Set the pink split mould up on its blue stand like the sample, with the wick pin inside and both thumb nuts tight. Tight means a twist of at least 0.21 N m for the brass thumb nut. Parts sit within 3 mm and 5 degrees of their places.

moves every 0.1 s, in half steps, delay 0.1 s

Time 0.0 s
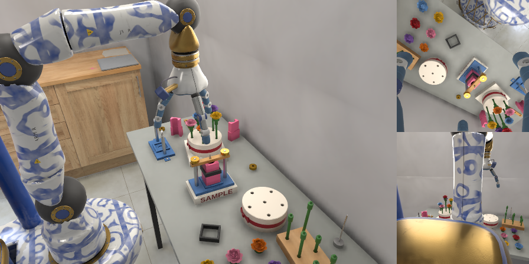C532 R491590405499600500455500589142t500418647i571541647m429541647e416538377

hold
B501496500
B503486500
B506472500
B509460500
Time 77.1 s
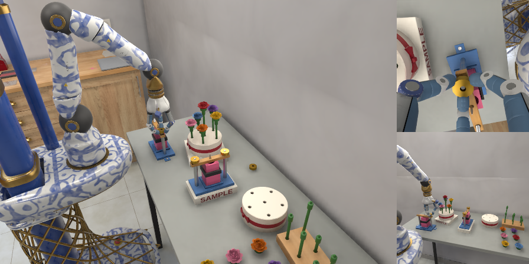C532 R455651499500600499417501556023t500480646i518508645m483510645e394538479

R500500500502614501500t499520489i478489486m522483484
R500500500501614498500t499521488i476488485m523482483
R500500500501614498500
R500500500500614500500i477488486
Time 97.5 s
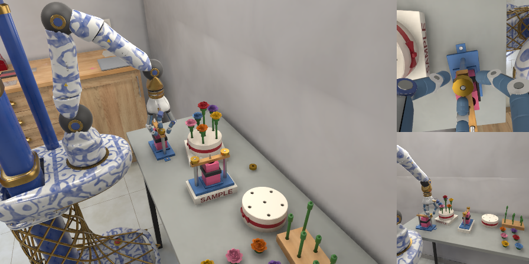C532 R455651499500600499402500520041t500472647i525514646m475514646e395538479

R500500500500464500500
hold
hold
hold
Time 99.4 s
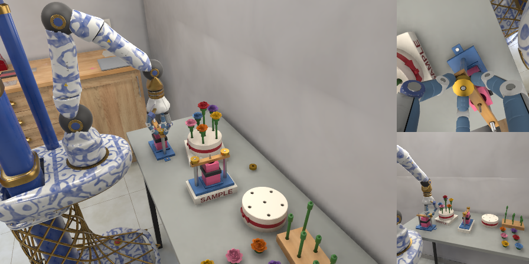C532 R456651499500600500436501576024t500481647i519510647m483510646e395538479

R500500500500620500500t500522488i474486483m523486485
R500500500501620498500i473486483m524486485
R500498500501622498500t500522488i472486482m525486484
R500498500501622498500t500523488i472485482m526485483
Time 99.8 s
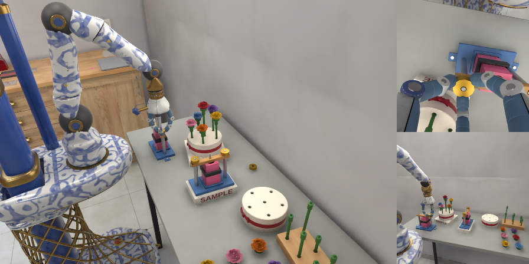C532 R455652499500600499506501600023t500482646i518509646m483509646e395538479

R501498503500620500500i471485481
R502498501501620498500
R502498501501622498500
R502498501501622498500
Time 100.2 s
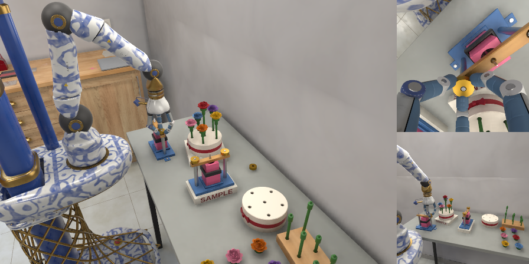C532 R455652499500600499587501549022t500482646i518509646m483509646e395538479

R502498501503620499500t500522488i472486482m526486483
R502498501501620498500
R503498499501620498500
R503498499501622498500
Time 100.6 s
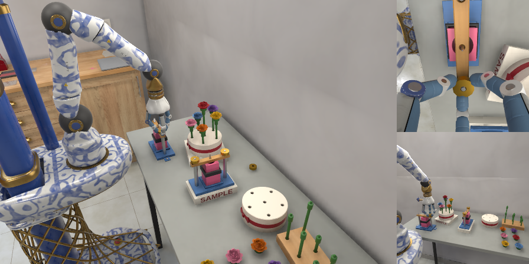C532 R455652499500600499597500476022t500482646i518509646m483509646e395538479

R503498499501622498500
R503498499501620498500
R501498498501620498500
R501498498500622500500
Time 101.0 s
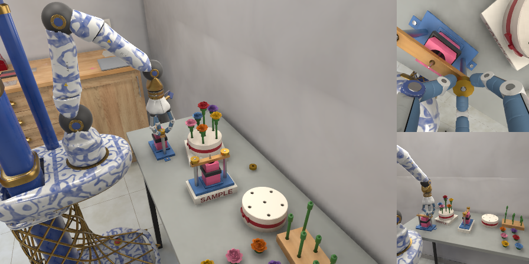C532 R455652499500600500533500406022t500482646i518509646m483509646e395538479

R501498498500622500500
R501498498500620500500
R501498498501620498500
R501498498501616498500
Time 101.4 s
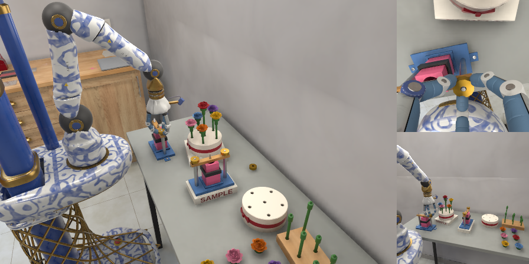C532 R456652499499600500459500409022t500482646i518510646m483509646e395538479

R499496497498596499500
R499498497500568500500
R498498499500536500500
Rt500519490i475488485m524489486
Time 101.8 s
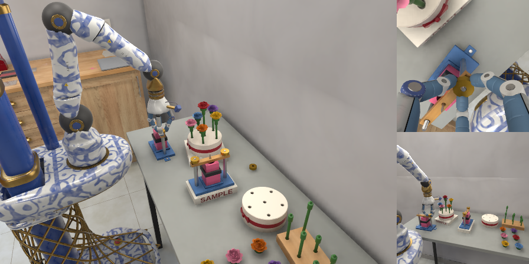C532 R456652499500600500413500451022t500482646i518510646m483509646e395538479

Rt500521489i474487483m525488484
Rt500522488i473486482m526487483
Rt500517492i478489488m520490489
R498498499500492500500t500506498i492496497m507496497
R498498499500482500500t500499500i501500500m499500500
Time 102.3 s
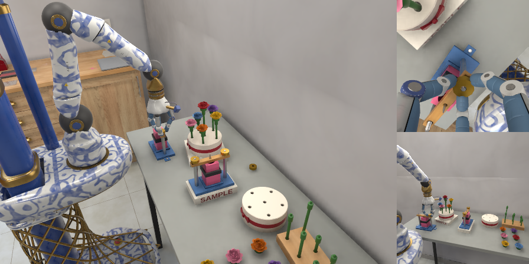C532 R456652499500600500413500451023t500482646i518510646m483509646e395538479

R498498499500460500500t500499500i501500500m499501500
R500498500499434502500t500499500i502500500m499502500
R500498500499408502500t500499499i502501499
R500500500500390500500t500494499i505503500m496504500
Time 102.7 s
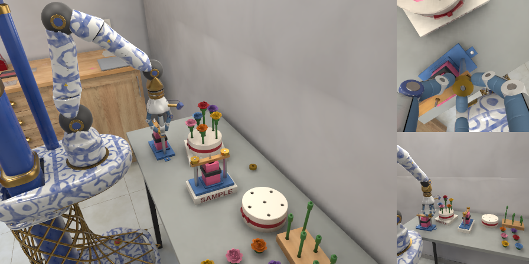C532 R456651499500600499436499423028t500479647i519511647m480510646e395538479

R500500500500382500500t500492499i505503500m494504500
R500500500500378500500m496503500
R500500500499378502500t500497500
R500500500499380502500i501501500
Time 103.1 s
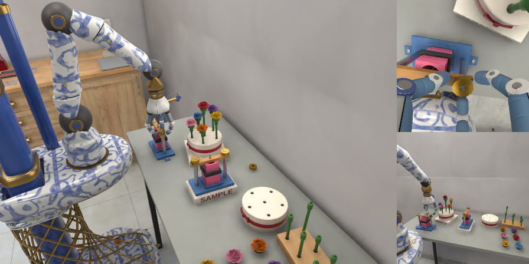C532 R455651499500600499527500404041t500471646i524514647m475514646e395538479

R500500500500380500500
R500500500500380500500
R500498500500380500500
R501498498499378502500
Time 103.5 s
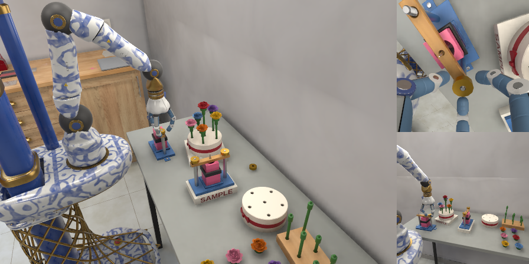C532 R455651499500600500591500459041t500471646i525514647m475514646e395538479

R501500498499378502500
R500500500499380502500
R500500500500380500500
R500500500500380500500
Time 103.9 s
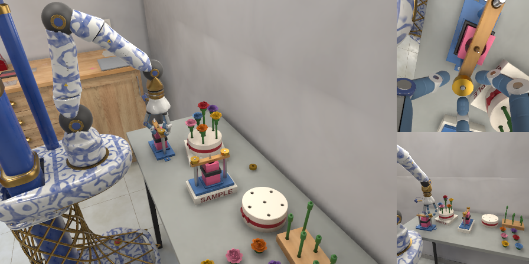C532 R456651499500600499594500534041t500471646i525514647m475514646e395538479

R500500500499380502500
R500500500499380502500
R500500500500380500500
R500500500500380500500
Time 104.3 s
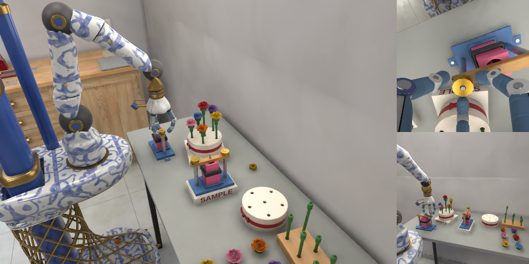C532 R456651499500600500524500597041t500471646i525514647m475514646e395538479

R500498500498378499500
R500498500497378501500
R500500500499380502500
R500500500499380502500
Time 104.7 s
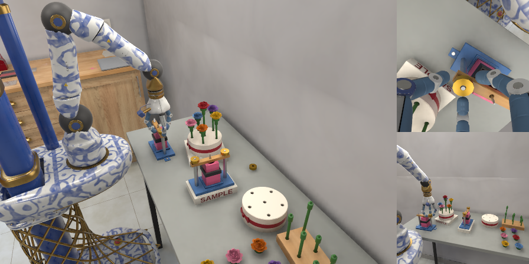C532 R455651499500600499450501586041t500471646i525514647m475514646e395538479

R500500500500380500500
R500500500500384500500
R500500500500406500500
R500500500500432500500
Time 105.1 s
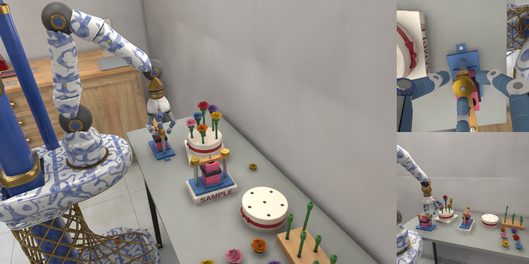C532 R456651499500600500401500514041t500471646i525514647m475514646e395538479

R500498500500464500500
hold
R500500500
hold
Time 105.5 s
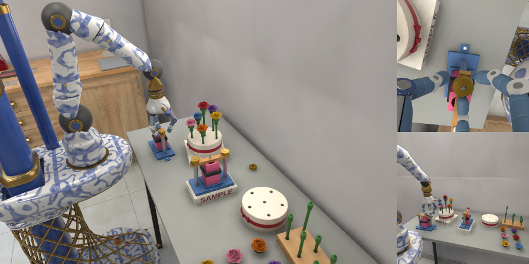C532 R456651499500600500400500498041t500471646i525514647m475514646e395538479

Rt500502500i498499500m502499500
R500500500500506500500t500507500i493496500m507496500
R500500500500518500500t500511500i490494500m510495500
R500500500500540500500t500511500i489494500m510494500
R500498500500564500500t500506500i498499499m504498500
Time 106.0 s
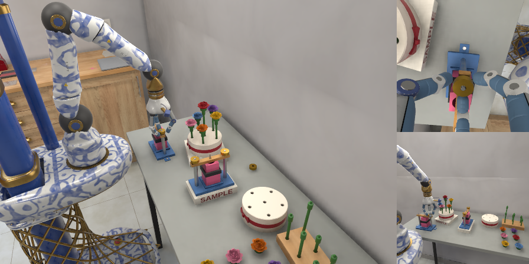C532 R456651499500600500400500503029t500477646i520511647m481511646e395538479

R500500500500586500500t500504497i491496495m507495495
R500500500500598500500t500512492i480490487m518489488
R500500500500602500500t500520487i471484479m527484480
R500498500501604498500t500520489i472485481m526485482
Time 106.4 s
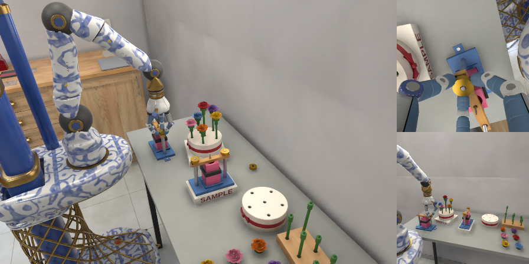C532 R455652499500600499418500557024t500480646i518510646m483510646e395538479

R500496500501604498500t500519490
R500496500500604500500i472487482
R500496500500604500500
R500496500501604498500
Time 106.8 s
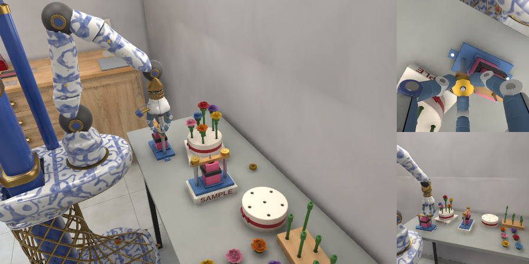C532 R455652499500600499479501598023t500481645i518508646m484510645e395538479

R500496500501604498500
R500496500500604500500
R500496500500604500500
R500496500501604498500
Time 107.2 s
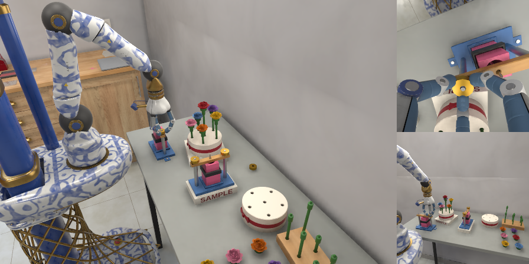C532 R455652499500600499552501586023t500481645i518508646m483509645e395538479

R500496500501604498500
R500496500501602498500i472488483
R500496500500590500500
R500496500500578500500
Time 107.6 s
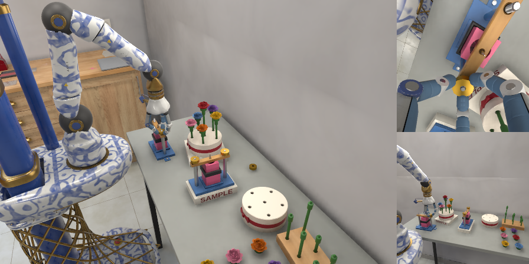C532 R455652499500600499596500527023t500481645i518509646m483509645e395538479

R500496500500572500500
R500496500501570498500
R500496500501570498500
R500496500501570498500
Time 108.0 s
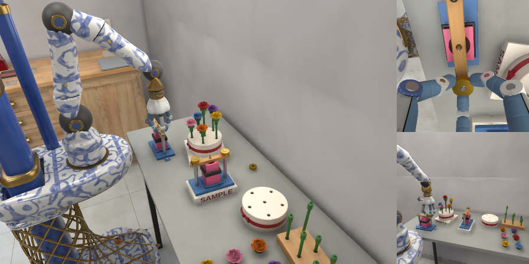C532 R455652499500600499595500467023t500481645i518509646m484510645e395538479

R502496501500570500500
R502496501500572500500i471488482m524484483
R502496501500572500500
R502496501501570498500m522482483
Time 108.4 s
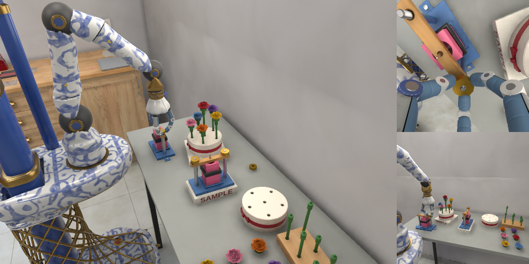C532 R455652499500600499571500430023t500481645i518509646m485511645e395538479

R503496499501570498500
R501496498500568500500i471493483m521478483
R498496499500554500500i471496484m520476483
R498496499500536500500i470499484m518473483
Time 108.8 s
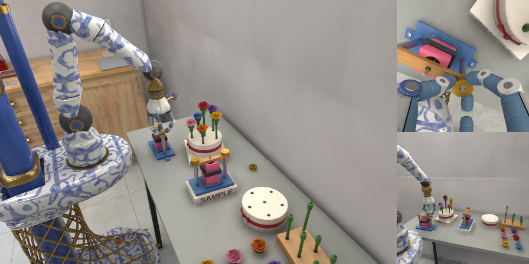C532 R456652499500600500524500403022t500481645i518503645m488516645e395538479

R498496499500526500500i470500484m517472483
R498496499500524500500i469501484m516471483
R500500500500494500500m516470482
Rt501519490i469502484m515469482
